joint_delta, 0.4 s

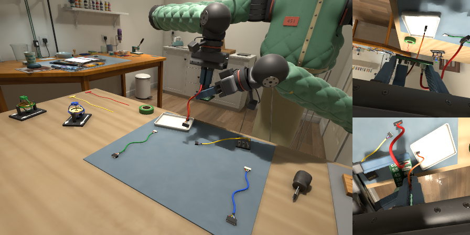R joints 79 43 -84 107 -101 90 -121, 760 -166 150, 3 -2 -100, 6 -100 2, 5. L joints 43 18 -47 97 79 -62 142, 776 -159 138, 5 -87 -50, 100 5 1, 59. Torso joints 702. Camera 1342 119 338, -75 -50 -43, -58 81 6

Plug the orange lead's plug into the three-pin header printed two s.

R503501503502504502501495 L499499504501506500502490
